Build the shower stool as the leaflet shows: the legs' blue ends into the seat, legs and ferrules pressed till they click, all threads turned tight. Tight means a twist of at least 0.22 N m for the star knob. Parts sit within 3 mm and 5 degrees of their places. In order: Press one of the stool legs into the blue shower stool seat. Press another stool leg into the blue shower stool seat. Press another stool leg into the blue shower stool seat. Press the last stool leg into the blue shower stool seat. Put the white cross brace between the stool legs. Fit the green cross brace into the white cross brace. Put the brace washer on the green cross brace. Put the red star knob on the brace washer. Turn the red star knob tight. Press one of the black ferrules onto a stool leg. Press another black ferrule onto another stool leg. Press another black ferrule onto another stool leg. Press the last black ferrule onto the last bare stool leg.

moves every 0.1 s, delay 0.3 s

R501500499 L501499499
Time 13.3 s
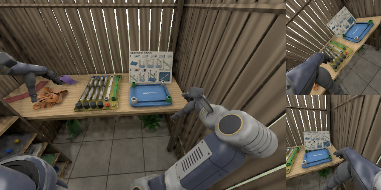C539 R538576329457576548554479582096t515488623i521606624m504606625r487607622l472604602e505605266 L403566342500600500477500403096t515512623i521394624m504394625r487393622l472396602e379569266 E513540

hold
R502500499500500499500
R504502499500501498500 L501499498
R505504499500501497500e509510499
R507506499500502495500e513514499
R509508500500502494500e515516498
R510510500500502493500e518518496
R511512499499502492500e522520494
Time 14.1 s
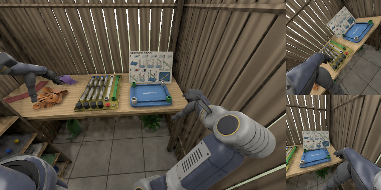C539 R539577329461578548554478581096t515488623i521606624m504606625r487607622l472604602e507607265 L403566342500600500477500403096t515512623i521394624m504394625r487393622l472396602e379569266 E513540

R512514499498502490500e524522493
R513517498498503490500e527523490
R513521497497502490500e530524486
R514524496496501489500e532524482
R514527494495501489500e533523479
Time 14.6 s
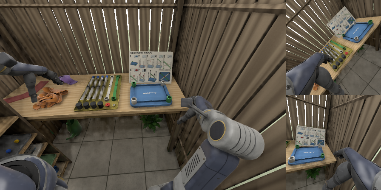C539 R545584330476585548553471579096t515488623i521606624m504606625r487607622l472604602e518617263 L403566342500600500477500403096t515512623i521394624m504394625r487393622l472396602e379569266 E513540

R514531491494501489500e534522475
R514534489493501490500e534519470
R513537487492500490500e534516466
R513539483491499491500e533513463
R512542479490499493500e530509460
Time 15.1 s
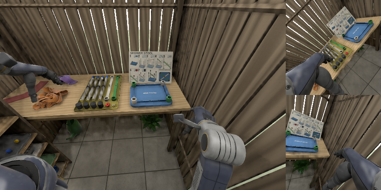C539 R553600326495592540549467581096t515488623i521606624m504606625r487607622l472604602e535630253 L403566342500600500477500403096t515512623i521394624m504394625r487393622l472396602e378569266 E513540

R511544475489499494500e527505457
R509545471488499496500e523501455
R508544467487499497500e519496454
R506543463486499499500e516492454
R503543460486500500500e512490454
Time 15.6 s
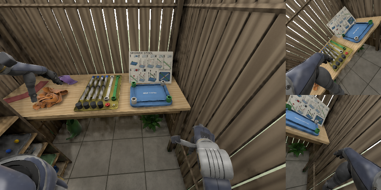C539 R560623315508597522544477587096t515488623i521606624m504606625r487607622l472604602e552636231 L403566342500600500477500403096t515512623i521394624m504394625r487393622l472396602e378569266 E513540

R500540458486500501500e508487456
R498537456487501503500e504485458
R495533456487501504500e501483460
R493529456487501505500e498482464
R491525457488502505500e497480467
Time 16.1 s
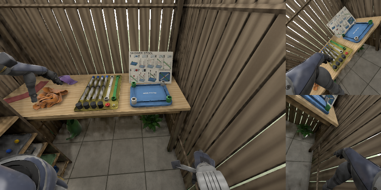C539 R561646293509600496543500590096t515488623i521606624m504606625r487607622l472604602e560632205 L402566342500600500477500403096t515512623i521394624m504394625r487393622l472396602e378570266 E513540

R490521459489502505500e495481470
R489517462490502506500e494482474
R489513466492503506500e494483478
R489510471493502505500e494484482
R490508475494502504500e494486486
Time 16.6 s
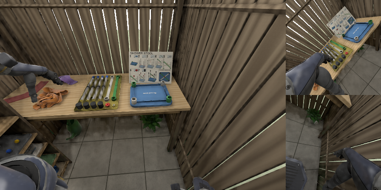C539 R556661270499597474545523586096t515488623i521606624m504606625r487607622l472604602e560621186 L402566342500600500477500403096t515512623i521394624m504394625r487393622l472396602e378569266 E513540

R492506480495502503500e495489489
R494504485496501503500e496492493
R497502491497501502500e497496495
R499501495
hold
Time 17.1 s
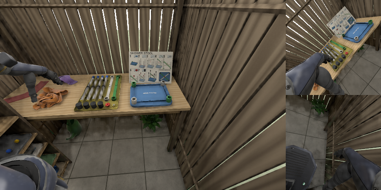C539 R550665256491593463546537581096t515488623i521606624m504606625r487607622l472604602e557613176 L402566342500600500477500403096t515512623i521394624m504394625r487393622l472396602e378569266 E513540

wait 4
R501500499
hold
hold
hold
R501499499 L501498499
R501495499e500494500 L501494499e500495500
R501489500e500488500 L501488499e500489500
R501483500e500483500 L501483499e500483500
R501479499e500480500 L501478499e500479500
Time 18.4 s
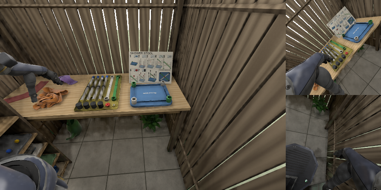C539 R549665254489592462546539580096t515488623i521606624m504606625r487607622l472604602e556611175 L402566342500600500477500403096t515512623i521394624m504394625r487393622l472396602e378569266 E513540

R501475499e500479500 L501473499e500476501
R500474499e500479500 L502473499e500475502
R500477499e499479500 L501476499e500478501
R501479500e499479500 L501479499e500479500
R501478500e500479500 L501478499e500478500
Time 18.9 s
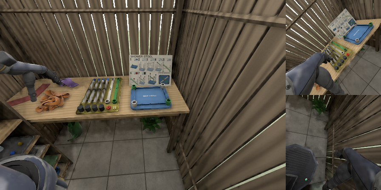C539 R549664254489592462546539580096t515488623i521606624m504606625r487607622l472604602e556611175 L402565342500600500477500403096t515512623i521394624m504394625r487393622l472396602e378569266 E513540

R501478499e500479500 L501477499e500478500
R501480499e500479499 L501478499e500480500
R501481499e500479500 L501479499e500480500
R501480499e500479500 L501479499e500479499
R501479499e500479500 L501479499e500479499
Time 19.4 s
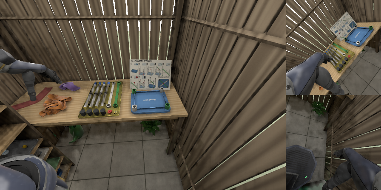C539 R549664254489592462546539580096t515488623i521606624m504606625r487607622l472604602e556612175 L402564342500600500477500403096t515512623i521394624m504394625r487393622l472396602e378568267 E513540

R501479499e500479500 L501478499e500479500
R501480499e500479500 L501479499e500480500
R501479500e500479500 L502478499e500480500
R501479500e500479500 L502478499e500479500
R501479499e500478500 L501478499e500479500
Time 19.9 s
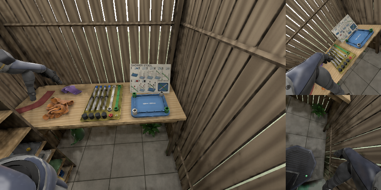C539 R549664254489592462546539580096t515488623i521606624m504606625r487607622l472604602e556611175 L402564342500600500477500403096t515512623i521394624m504394625r487393622l472396602e378568266 E513540

R500482499e500478499 L501482499e500482498
R500487499e500480499 L501487498e500486497
R501494499e500489499 L501492498
hold
hold
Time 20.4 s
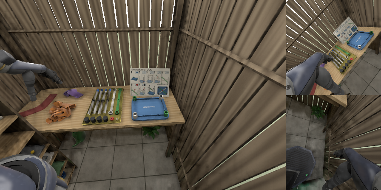C539 R549664254489592462546539580096t515488623i521606624m504606625r487607622l472604602e556611175 L402565342500600500477500403096t515512623i521394624m504394625r487393622l472396602e378569266 E513540

hold
hold
L502499499
B504502501
B512505504
B521509507
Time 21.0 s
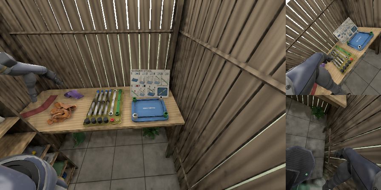C539 R549666254489592462546539580096t515488623i521606624m504606625r487607622l472604602e556611174 L402566342500600500477500403096t515512623i521394624m504394625r487393622l472396602e378569266 E513540

B529512509
B536516511
B543519514
B549521516
B554523518
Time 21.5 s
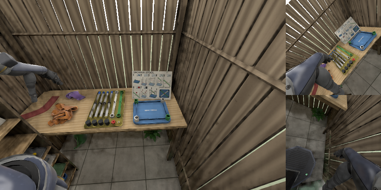C539 R549666255489592462546538580096t515488623i521606624m504606625r487607622l472604602e555612176 L403566342500600500477500403096t515512623i521394624m504394625r487393622l472396602e378570268 E513540

B557526519
B560527519
B562527520
B563528521
B563528520
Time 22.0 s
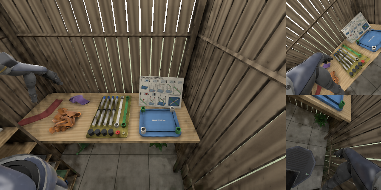C539 R549666254489592462546539580096t515488623i521606624m504606625r487607622l472604602e555611175 L402566342500600500477500403096t515512623i521394624m504394625r487393622l472396602e378570267 E513540

B561527519
B558525519
B554524518
B549521516
B543519514
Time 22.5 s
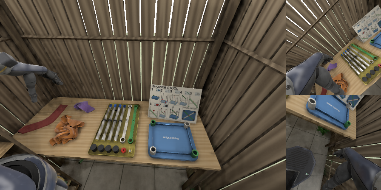C539 R549666254489592462546539580096t515488623i521606624m504606625r487607622l472604602e556611174 L403566342500600500477500403096t515512623i521394624m504394625r487393622l472396602e378569265 E513540

B537516512
B529513509
B521509507
B513505504
hold
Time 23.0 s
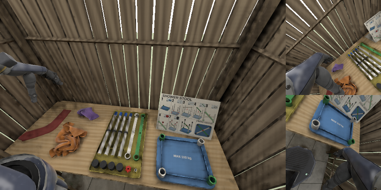C539 R549666253489592461546539580096t515488623i521606624m504606625r487607622l472604602e556611173 L403566341500600500477500403096t515512623i521394624m504394625r487393622l472396602e379569265 E513540

hold
hold
hold
hold
hold
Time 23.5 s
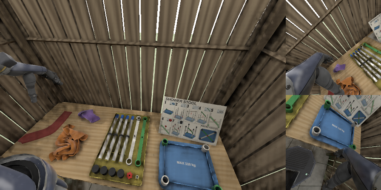C539 R549666253489592462546539580096t515488623i521606624m504606625r487607622l472604602e556611173 L403566341500600500477500403096t515512623i521394624m504394625r487393622l472396602e378569265 E513540

hold
hold
hold
L501499498 E497503
E483522
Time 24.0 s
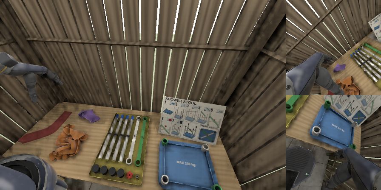C539 R549666254489592462546539580096t515488623i521606624m504606625r487607622l472604602e556611174 L403566342500600500477500403096t515512623i521394624m504394625r487393622l472396602e379569266 E513540

E460550
E438577
E430587
E441573
hold
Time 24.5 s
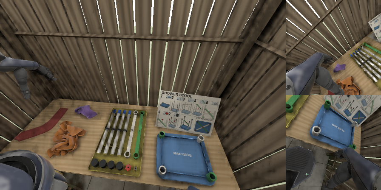C544 R548664258492592461541539583096t515488623i521606624m504606625r487607622l472604602e559610179 L396565337500600500483500401096t515512623i521394624m504394625r487393622l472396602e376568259 E510544

hold
hold
hold
hold
hold
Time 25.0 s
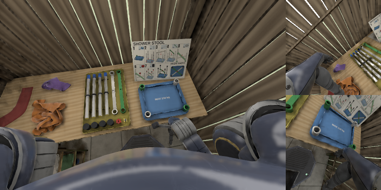C563 R539659275502592460517539591096t515488623i521606624m504606625r487607622l472604602e571605202 L371559310500600500510500400096t515512623i521394624m504394625r487393622l472396602e374563231 E494564

hold
L505512504501505501500t500494501i500506501m500507500r500507500l500505503
L508527509502510502500t500489501i500512501m500512500r500512500l500509505
L511539512503514502500t500488501i500513501m500512500r500512500l500509504
L512544514504516503500t500487500i500512500m500512500r500512500l501510504e510538500
L512546515504517503500t500488500i500511500m500512500r500512500l501508503e512537500
L512546515504517503500t500488500i500511500m500512500r500512500l500513502e513535501
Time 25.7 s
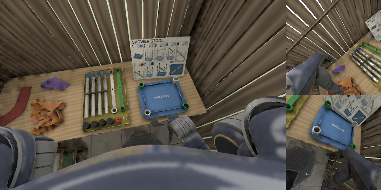C563 R539659275502592460517539591096t515488623i521606624m504606625r487607622l472604602e571604203 L372565312499600501503501400091t515506624i521401626m504400625r488400622l472400605e374568231 E494564

L513546514504517503500t500487500i500511500m500512500r500512500l500514501e515534502
L513545514504517503500t500489500i500512500m500512500r500512500l500511500e515531503
L512545514504518503500t500490500i500512500m500512500r500512500l500510499e515528504
L512545514504518503500t500491500i500506500m500505500r500505500l500503500e515526505
L511545514504517503500t500498500i500504500m500505500r500504500l500504500e515523506
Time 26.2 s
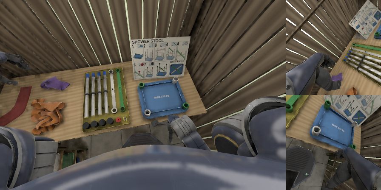C563 R539659275503592460517539591096t515488623i521606624m504606625r487607622l472604602e571604203 L378590320495599509471508404053t515487624i521420626m504419625r488419622l473419610e381588232 E494564

L511544514504517503500t500497500r500502500l500502500e514520507
L512544514505518503500t500497499i500504499e513517508
L512545514505518503500t501487497i500507498m500504499e511514509
L511545514504517504500t500499500i500499500m500500499
L511545514504517504500i500497501m500499500
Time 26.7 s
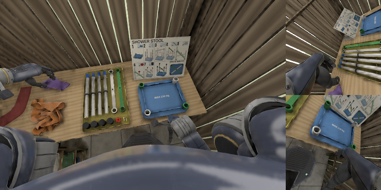C563 R539659275503592460517539591096t515488623i521606624m504606625r487607622l472604602e571604203 L384615329495598518441512420031t515477624i521431626m504431625r488430622l473428609e389601235 E494564

L512546515504518503500
L512547515504518503500i500499500
L511547515504517503500e503503521
L509546515504517503500e501500523
L506542514504516503500e501498527
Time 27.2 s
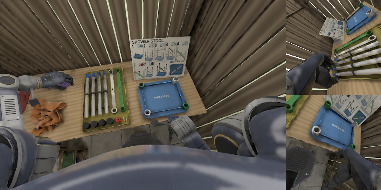C563 R539659275502592460517539591096t515488623i521606624m504606625r487607622l472604602e571604203 L390641337497596527418513445027t515474624i521432626m504432625r488431622l472429609e394607242 E494564

L503538513504514503500e502496528
L501529510503511503500
L501520506502508502500
L500510502
L500502500
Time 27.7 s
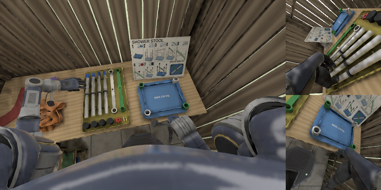C563 R539659275503592460517539591096t515488623i521606624m504606625r487607622l472604602e571604202 L394665346502594534404512473028t515474624i521432625m504432625r488431622l472429609e395607256 E494564

hold
hold
hold
hold
hold
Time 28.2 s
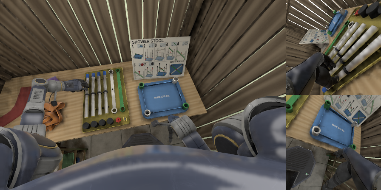C563 R539659275502592460517539591096t515488623i521606624m504606625r487607622l472604602e571604202 L394671348503594535402511480028t515474624i521432625m504432625r488431622l472429609e396606262 E494564

L502499499
hold
L501499498
hold
hold
L501508499
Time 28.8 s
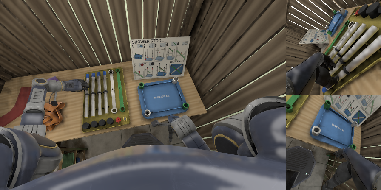C563 R539659275503592460517539591096t515488623i521606624m504606625r487607622l472604602e571604202 L394671348503594535403510480028t515474624i521432625m504432625r488431622l472429609e396606261 E494564

L501517499
L502521499501501500500
L501519499
L501514499
L501509499
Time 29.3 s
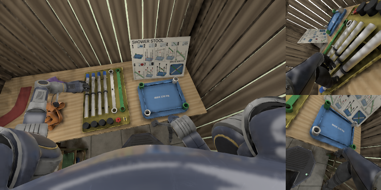C563 R539659275503592460517539591096t515488623i521606624m504606625r487607622l472604602e571604202 L394676348503594535402511481028t515474624i521432625m504432625r488431622l472429609e397607263 E494564

L501504499
L501501499
hold
Lt500496500i500504500m500504500r500504500l500504500
Lt500495500m500505500r500505500l500505500
